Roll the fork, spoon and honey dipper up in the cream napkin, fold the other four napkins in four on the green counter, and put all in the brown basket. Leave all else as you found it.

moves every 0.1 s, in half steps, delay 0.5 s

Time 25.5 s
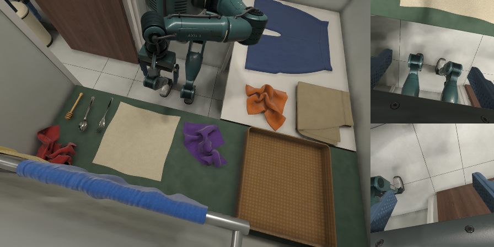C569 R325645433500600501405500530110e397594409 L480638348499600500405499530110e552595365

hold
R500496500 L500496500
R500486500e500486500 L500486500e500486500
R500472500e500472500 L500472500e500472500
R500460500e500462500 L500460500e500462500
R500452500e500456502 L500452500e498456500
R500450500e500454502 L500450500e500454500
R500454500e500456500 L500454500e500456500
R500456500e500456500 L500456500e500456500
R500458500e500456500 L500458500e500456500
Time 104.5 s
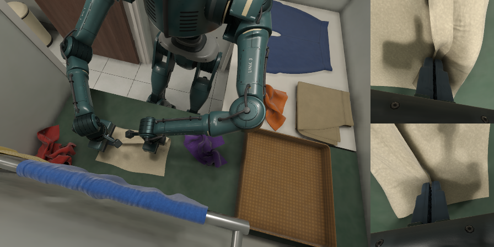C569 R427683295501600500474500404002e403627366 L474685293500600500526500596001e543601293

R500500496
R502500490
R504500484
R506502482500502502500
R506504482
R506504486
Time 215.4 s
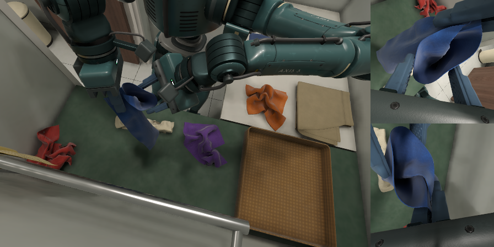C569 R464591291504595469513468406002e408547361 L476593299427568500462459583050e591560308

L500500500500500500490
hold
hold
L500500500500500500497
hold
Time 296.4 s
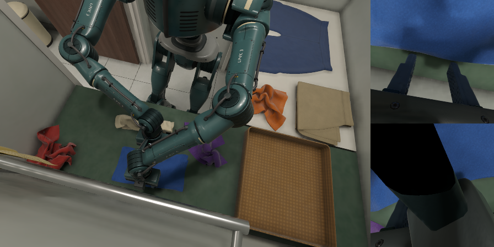C569 R473679282495596471402500520046e421607346 L466678252495597475598500480046e530592294

R498512502500498500500 L498512502
hold
R500502500
hold
hold
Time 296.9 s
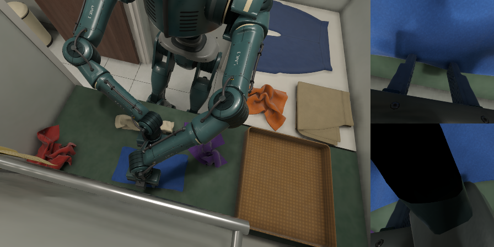C569 R472685283496596473401500516046e422610347 L466684252496597474598500482046e528596295

L500502498
R500504500 L500504498
R500506498 L500506500
R500506498 L500506500
R500504498 L500506498
R500504498 L500506498500500500503
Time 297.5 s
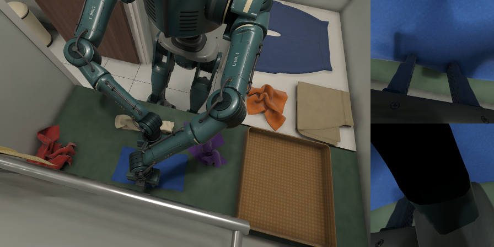C569 R472686283496596473401500516046e422611347 L466685252496596474598500482046e528596296

R500506498500500500497 L502506498500500500496
R500506498500500500506
R498508498500500500490
L502508498
R500506502500500500509
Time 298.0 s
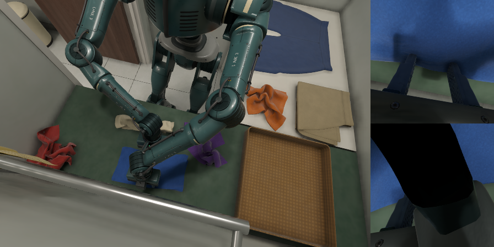C569 R472687283496596472401500516046e422612347 L466686252495596474598500482046e527597296

hold
hold
R498506500502500500500
R498508500502500500494 L502508500500500498496
hold
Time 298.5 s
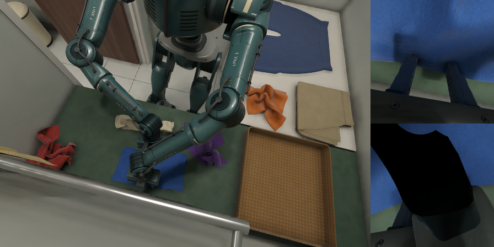C569 R472687283496596472401500516039e423612347 L466686252495596474598500482042e527598296

R500506500
hold
R500506500500500500496 L504508498500500498495
hold
R498508500
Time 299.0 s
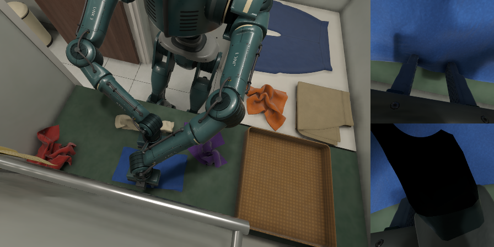C569 R472687283496596472401500516038e423612347 L465686252495596474598500482038e527598296

hold
R498506500502500500495 L504508498500498498495
hold
hold
R500508500
R500508500500500500495 L504508500500500498495
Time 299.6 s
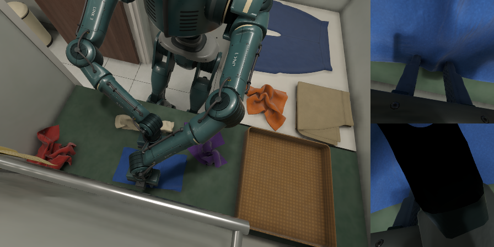C569 R472687283496596472401500516034e423612347 L465686252495596474598500482034e527598296

hold
R498506502
hold
R498508500502500500496 L504510498502500500496
hold
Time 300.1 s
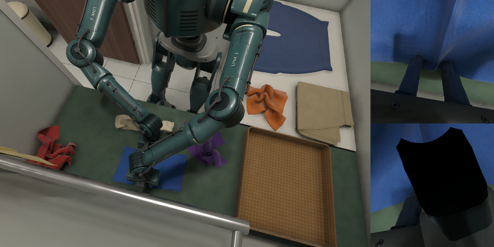C569 R472687282496596472401500516024e423612347 L465686252495596474598500482024e527598296

L504508500
L504508500500500498500
R500508502500500500495 L504508500500500498495
hold
hold
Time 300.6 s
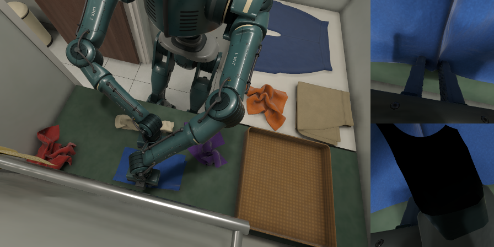C569 R472687283496596472401500515020e423612347 L465686252495596474598501482020e527598296

hold
R500506502502502500495 L504510500500500498495
hold
R500508500
L504508500
R500508500500500500494 L504508500502500498494
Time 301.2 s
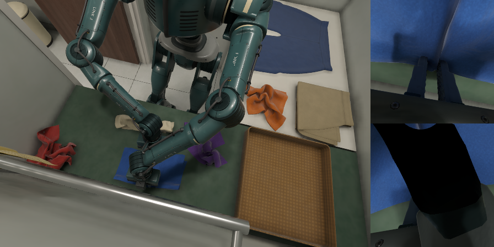C569 R472687283496596472401500515016e423612347 L465686252495596474598500482016e527598296

R500508500500500500494 L504510500502500498494
hold
R498508502
L504508500
hold
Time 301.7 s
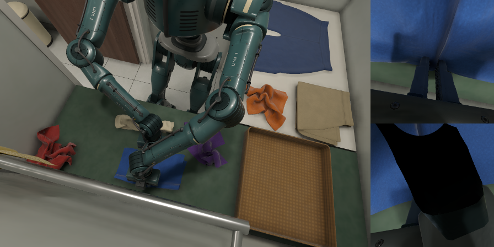C569 R472687283496596472401500516007e423612347 L465686252495596474598500482008e527598296

hold
hold
L502510500
hold
L504508500500500500490
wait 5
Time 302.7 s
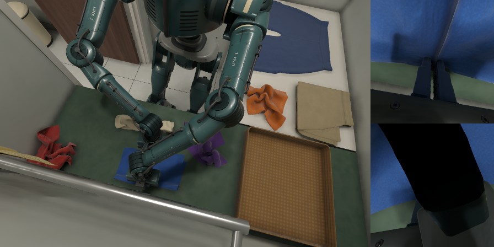C569 R472687283496596472401500516002e423612347 L465686252495596473598500482005e527598296

L506510500
R498510500
hold
R500508502
L504508500
hold
L504510500
hold
hold
hold
hold
L504508500
hold
hold
L504510500
hold
hold
hold
L504508500
hold
hold
L504510500
hold
hold
L504508500
R500510502
hold
R500508502 L504510500
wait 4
L504508500
hold
hold
L504510500
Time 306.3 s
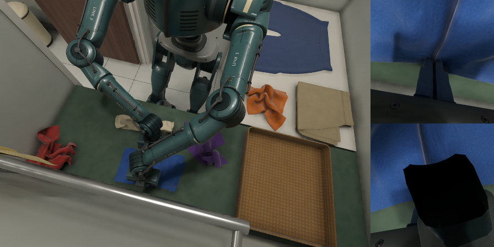C569 R472687282495596472401500516002e423612347 L465685252495596473598500482002e528597296

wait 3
L504508500
hold
hold
R500506502
R498504500504500500500
R498502498
R498500496
R498500492
R498500490
R500500490
R498500490
R498502492
R500502494
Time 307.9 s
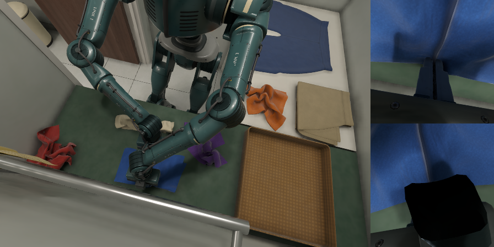C569 R472687282495596473401500516002e424612347 L465685252495596473598500482002e528597296

hold
hold
hold
R500496498500496500507
R500492498500494500523
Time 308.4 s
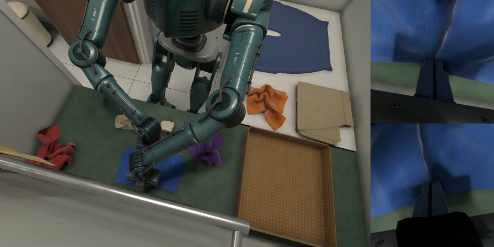C569 R471687279495596473401500516002e425612346 L465685252495596473598500482002e528597296

R500490500498494500500
R500490502496492500521
R500494504498492500500
R498498506500496500511
R500502508500498500500
R500502510500500500503
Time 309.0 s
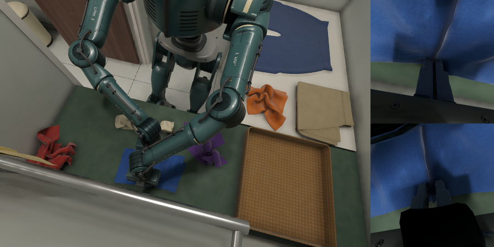C569 R471686279496596473401500513021e424611346 L465685252495596473598500482002e528597296

R502504508500500500500
R500504506
hold
hold
hold
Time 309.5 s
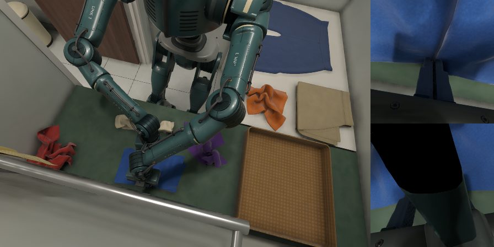C569 R471685281498596471400500509048e421611347 L465685252495596473598500482002e528597296

L504506500502498498500
L504504500
L504500498
L502498496498498500500
L500500492496498500500
L498500492496500500500
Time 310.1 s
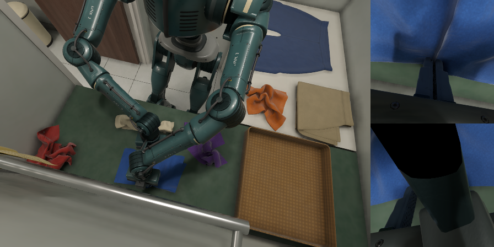C569 R471685282497596471400500509048e421611347 L465685252495596473598500482002e528597296

L498498490496500502500
L498498490494500502500
L500500492
L500502494
hold
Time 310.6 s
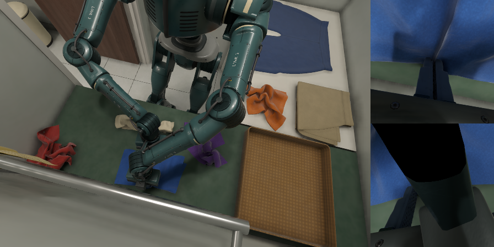C569 R471685282497596471400500509048e421611347 L466685251496596472599499483002e527597296

hold
L498500500
hold
L500500500
L500500500498500500510
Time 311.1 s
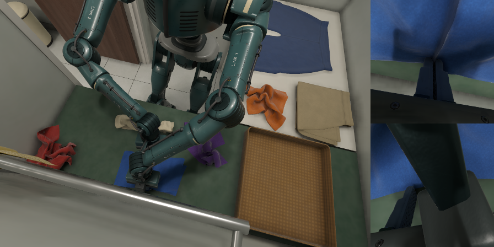C569 R471685282497596471400500509048e421611347 L465685248495595469599499483002e527597296

R500498500 L500500500498500500507
R500494500 L500498500500500500517
R500490500 L500496500500502500500
R500486500 L500494500498502502521
R502482502 L502490502
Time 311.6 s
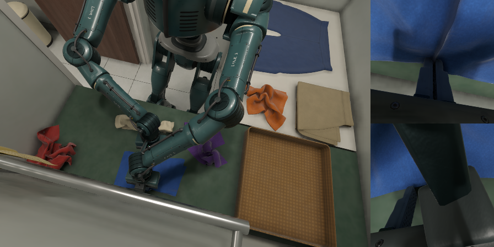C569 R471685282497596471400500509048e421611347 L465685248495595469599499483004e527597296

R502478500 L502484502498500500528
R504474500 L502470502
R504472498 L506458502500500500519
R508478498500502500500 L510464502502500500500
R516486496500504500500e512486492 L514478504
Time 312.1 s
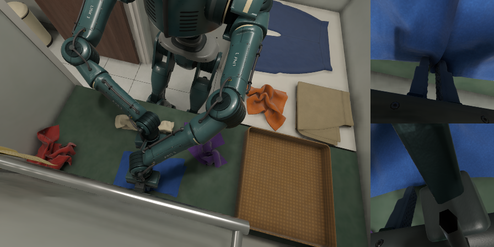C569 R472682282497596471400500509048e420610347 L465683249494595468598500482016e528596295

R528494494500508500500 L526492502504502500500
R540500490500510500500 L540500498506504498503e534488494
R558504487502510500500 L554504495506504498500e542490492
R568506483502510500500 L564506493506504500500e554492491
R572508483500510500500 L570508491506504500500e558492493
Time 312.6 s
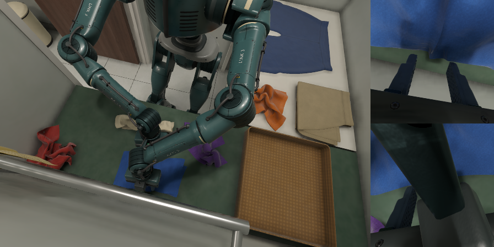C569 R474676282497596471401500510048e421606346 L467675249494595468598500482044e533590294

R570506485500508500500 L566508491e556494497
R556508489500506500500 L552508496502502498500e540502498
R540506490 L538506496502502498500e528500500
R520504494500502498500 L520504496
hold
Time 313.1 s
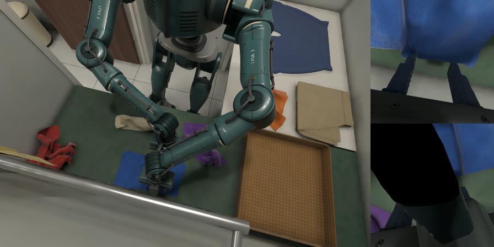C569 R489677278494596473402500520048e438607342 L482676248494596473598500478047e545587292

L500502502
hold
R498500500
R496500500 L496500500 B500500502
R490500500500502500500 L486500500500502500500 B500499506
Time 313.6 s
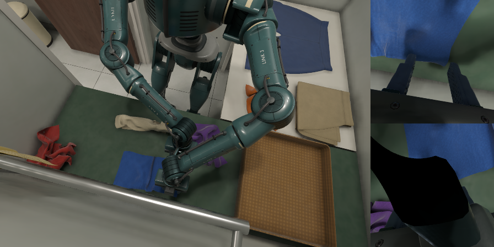C569 R498678276494596473403500523048e450608342 L491677247494596474597500477047e552587292

R484500500500504500500 L478500502502504500500 B501499510
R478500502500506500500 L474500502500506500500 B501499513
R474500502500508500500 L468500502500508500500 B501498516
R472500502500508502500 L462500504500508500500 B501498519
R468500502500508500500 L460498504500508500500 B501498520
